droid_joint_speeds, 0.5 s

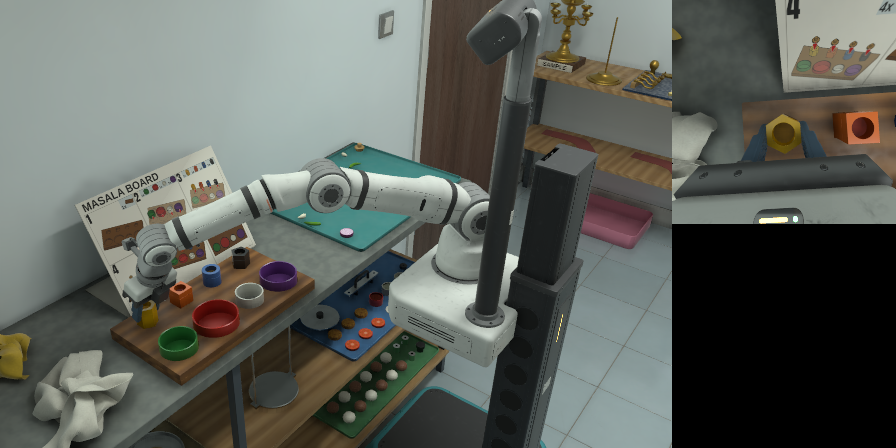R joints -58 65 42 -19 63 65, 532 631 67, 35 0 -94, 1 -100 0, 42. Torso joints 494. Base. Camera -558 1334 1043, 52 -68 -52, -79 -61 1

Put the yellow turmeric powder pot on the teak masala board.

[0.00, 0.02, 0.02, -0.01, -0.04, 0.02, 0.71, 0.000, 0.000, 0.000, 0.000]
